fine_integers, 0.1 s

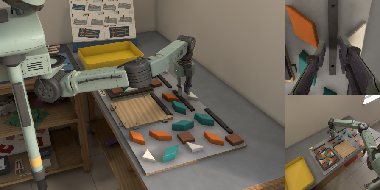R 837 19 69, 0 0 -100, 100 1 0, 26. Base. Camera 128 -1296 886, 31 81 -49, 93 -36 -1
83667,1910,6872,22123,22293,-14,2622,0,0,0

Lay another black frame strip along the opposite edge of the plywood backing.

83757,1954,5472,22111,22286,-52,2621,-1,1,0
